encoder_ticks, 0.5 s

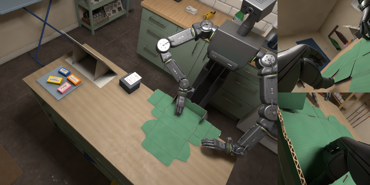R joints 69 36 -113 110 16 -47 77, 442 -45 852, 4 3 -100, 83 55 5, 81, tips 12 -11 103, 17 86 105, 3 90 104, -10 89 102, -24 88 86. L joints 49 42 -84 49 11 60 50, 569 211 886, 34 -68 -65, -30 58 -76, 39, tips 13 -13 104, 17 -65 105, 3 -65 105, -10 -66 102, -23 -68 92. Torso joints 806. Base. Camera 1210 35 1918, -51 -30 -81, -63 77 12
2834,2458,761,3304,2225,1518,2924,81,12,-11,103,17,86,105,3,90,104,-10,89,102,-24,88,86,2604,2527,1087,2601,2168,2736,2613,39,13,-13,104,17,-65,105,3,-65,105,-10,-66,102,-23,-68,92,806,0,0,2048

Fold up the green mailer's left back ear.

2767,2492,782,3310,2059,1538,2994,81,13,-9,103,17,88,104,4,88,105,-10,89,102,-24,88,86,2604,2449,1088,2505,2163,2765,2609,39,12,-13,104,17,-66,105,3,-65,105,-10,-66,102,-23,-68,92,805,0,0,2048
